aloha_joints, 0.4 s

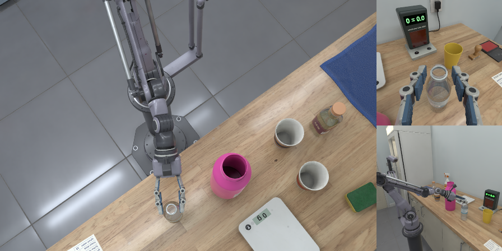R joints 19 -26 116 -25 27 -152, 393 -186 1095, 78 -48 -41, -52 -85 0, 46. Camera 525 -207 2341, -23 16 -96, 59 80 -1
[0.338, -0.452, 2.033, -0.438, 0.471, -2.657, 0.44]

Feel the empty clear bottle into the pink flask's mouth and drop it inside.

[0.345, -0.415, 2.063, -0.422, 0.471, -2.673, 0.44]
